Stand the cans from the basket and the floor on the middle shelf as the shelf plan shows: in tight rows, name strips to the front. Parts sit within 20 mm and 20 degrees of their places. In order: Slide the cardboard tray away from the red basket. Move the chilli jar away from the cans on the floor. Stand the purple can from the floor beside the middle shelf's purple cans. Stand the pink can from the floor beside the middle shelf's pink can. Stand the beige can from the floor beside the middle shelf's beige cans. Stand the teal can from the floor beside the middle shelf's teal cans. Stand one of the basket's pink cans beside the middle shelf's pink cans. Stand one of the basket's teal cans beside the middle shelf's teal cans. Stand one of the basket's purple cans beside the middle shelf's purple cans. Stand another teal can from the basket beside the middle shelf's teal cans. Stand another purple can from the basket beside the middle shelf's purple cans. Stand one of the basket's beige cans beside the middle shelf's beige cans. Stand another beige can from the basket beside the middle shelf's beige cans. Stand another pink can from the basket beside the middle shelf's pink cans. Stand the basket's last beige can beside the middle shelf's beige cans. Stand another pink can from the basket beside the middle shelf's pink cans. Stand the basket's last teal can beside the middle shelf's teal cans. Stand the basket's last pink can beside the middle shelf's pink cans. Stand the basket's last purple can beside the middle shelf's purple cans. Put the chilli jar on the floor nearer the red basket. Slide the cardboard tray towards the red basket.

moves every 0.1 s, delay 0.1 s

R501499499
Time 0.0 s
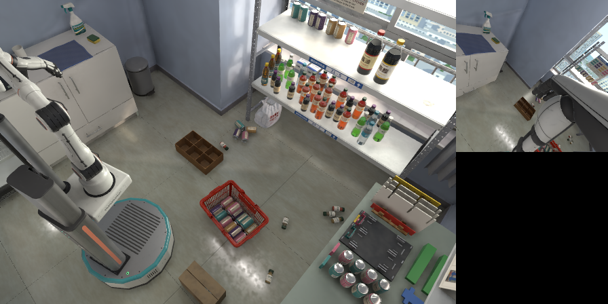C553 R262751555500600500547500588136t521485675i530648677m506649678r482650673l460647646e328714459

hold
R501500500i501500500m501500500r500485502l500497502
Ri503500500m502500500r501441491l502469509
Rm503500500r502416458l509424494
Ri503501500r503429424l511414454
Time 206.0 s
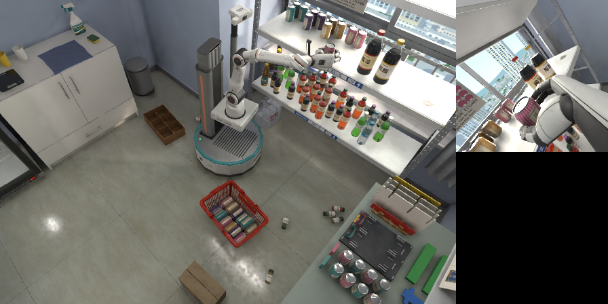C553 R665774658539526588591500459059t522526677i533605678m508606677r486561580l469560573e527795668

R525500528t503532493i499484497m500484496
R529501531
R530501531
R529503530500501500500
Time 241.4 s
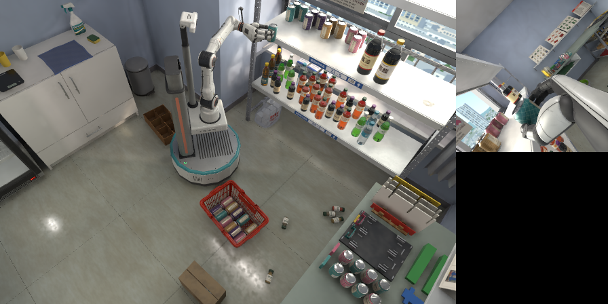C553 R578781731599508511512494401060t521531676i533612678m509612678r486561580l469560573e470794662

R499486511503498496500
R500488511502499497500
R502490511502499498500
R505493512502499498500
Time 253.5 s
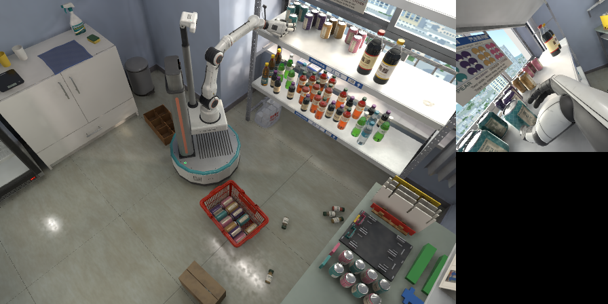C553 R618793768563531572575500434052t522530677i534603678m509602678r486557594l470555585e480796671

R503501495498491502500t500503500m500497500
R503499497498493501500t500500499i500498499m500499499
R502499498t500507499i500496499m499496499r500501498l500501498
Rt500501500i500499500m499500500r499500500l500501500
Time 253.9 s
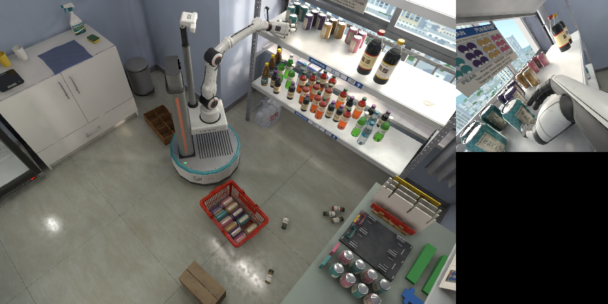C553 R619794768554534577582500442044t522533676i533598678m509598678r486557593l470555584e480796669

Rt500505500i500498500m500498500r500500499l500500499
Rt500499500i500502500m500502500r500500501l500500501
R501499502r500500501
R504499505m500502500
R505499507
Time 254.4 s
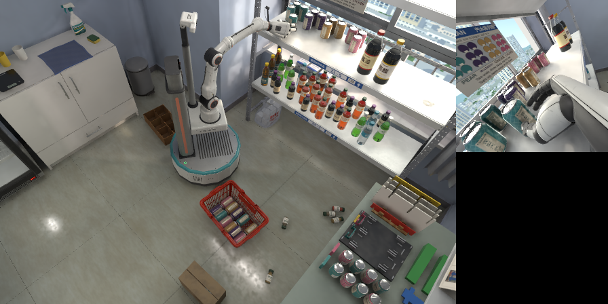C553 R620794769554534577582500442043t522534676i533599678m509599678r486557593l469556584e481796671

R506499508
R507499511
R509500513
R511499515
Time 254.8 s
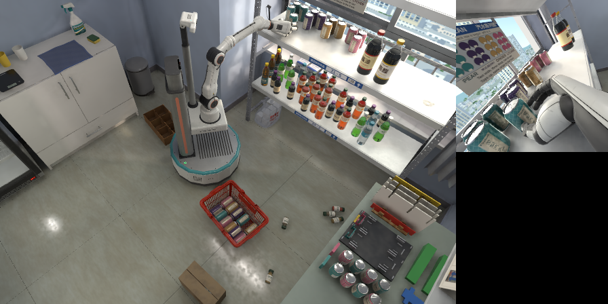C553 R623794773554534577582500442045t522533676i533599678m509599678r486557594l469556584e486797675

R512499517i501499500
R512499518i501500500
R512499518t500504500i500499500m500498500r500500499l501500499
R510499515t500506499i499498499r500500496l501500496
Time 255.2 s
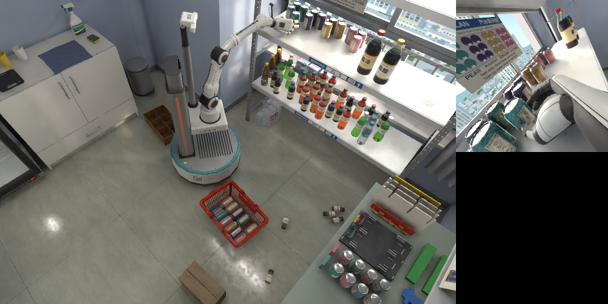C553 R629794781554535577582500442045t521533676i534600678m509599678r486557594l469556584e493801682

R509498512
R507498509i499496499m500498499r500500496l501501496
R505499507i500497500r500500496l501501497
R504498505t501501501m500499500r500501496l501501497
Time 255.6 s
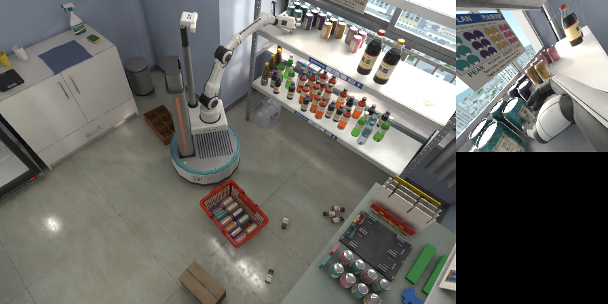C553 R633794787554535577582500442038t521538675i533598677m509597677r486557589l470557580e498803687

R503498505t500500501i500499500m500501500r500501496l500501497
R503498504m500500501r500502498
R503499503r500501500l500499500
R501499501i500500501r500501502l500499502
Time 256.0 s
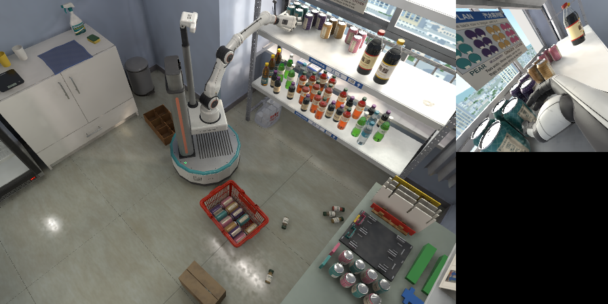C553 R634794789554534577582500442038t521538676i533596677m509597677r486558585l470558577e500805689

Rr500500503l501499503
Rr500500503
Rm500499500r500499503l501499502
Rr500500501l500500501
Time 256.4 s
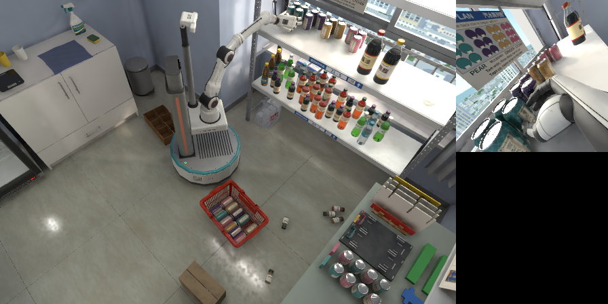C553 R635794790554534577582500442038t521538676i533597678m509596678r486558588l470556580e500805689

R496498494m501500500r500500499
R491498487t500499500i500501500m500501500l500501499
R486497479t500497500i500503500m500503500r500500499
R482496474t500492500i500506500m500507500r500500503l500499502
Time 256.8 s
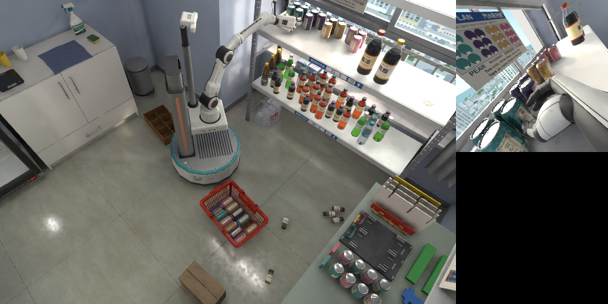C553 R632794786554534577582499442038t521537676i533597678m509596678r486558588l469557580e495802685

R478490468l500500502
R474485463l500500502
R471481459r499500503l501500502
R470479459m500501500
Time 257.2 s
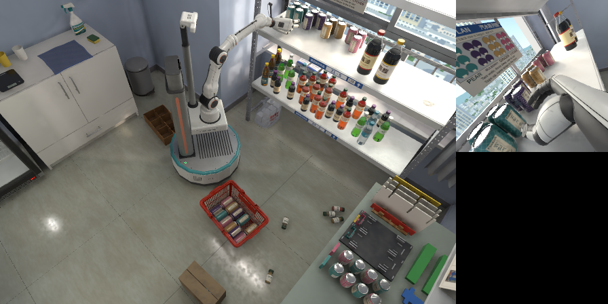C553 R622789772555533577582500442051t521530676i533603678m509603678r486558591l469556582e482796672

R468479460r500499502
R465480461r500499501l500499501
R463483461
R462487461
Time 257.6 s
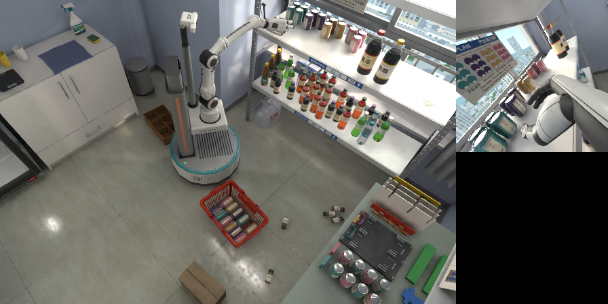C553 R607781755555533577582499442052t521530676i533603678m509603678r486557594l470555584e467795658

R462491461
R465495462t500497500i500503500m500502500
R483505466498502503500t500492500i500509500m500508500
R503515470497504505500t500488500i500512500m500512500
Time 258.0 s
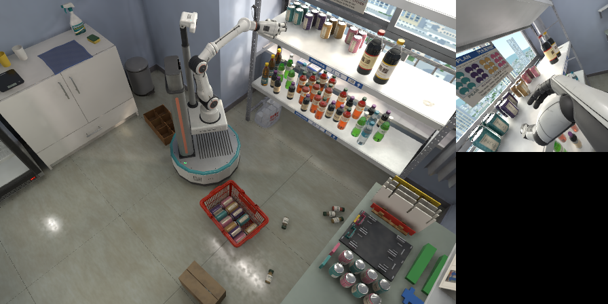C553 R592778738555533576581499442055t521528676i533604678m509605678r486557594l469555584e452797647

R519525471497506506500
R525529468497508506500
R527532466496509506500
R526532466496510506500
